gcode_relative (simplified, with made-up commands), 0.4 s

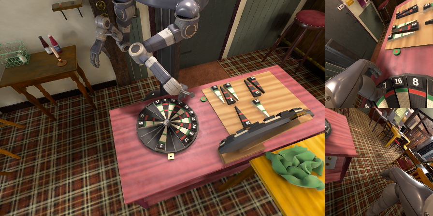R 335 -267 184, 0 0 -100, 100 0 0, 96, tips 15 -12 123, 21 106 124, 4 106 125, -13 107 122, -28 104 102. L 300 317 87, 1 1 -100, 100 0 1, 36, tips 15 -21 125, 23 -72 126, 6 -72 125, -10 -40 62, -21 -38 57. Base. Camera 904 545 887, -49 -31 -82, -50 87 -3

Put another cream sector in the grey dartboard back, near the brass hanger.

T2 G91 G1 X-39.4 Y43.0 Z14.3 A-0.3 B0.1 C9.5 S36.2
T2 M100 (ring) 0.4 0.5 2.7
T2 M100 (little) 0.2 -0.1 1.0
